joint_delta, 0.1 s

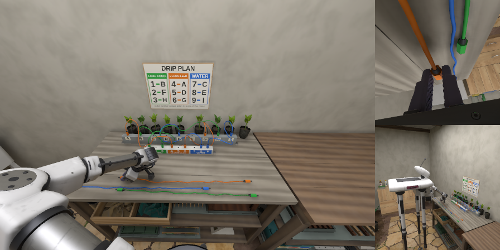R joints -73 106 117 115 -60 -90 44, 639 327 851, 0 71 -71, -100 1 1, 15. Torso joints 626. Base. Head 0 34. Camera 258 0 1436, 82 0 -57, 0 -100 0

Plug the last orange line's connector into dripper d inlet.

R493512486506488496508485 B500500500 E501500
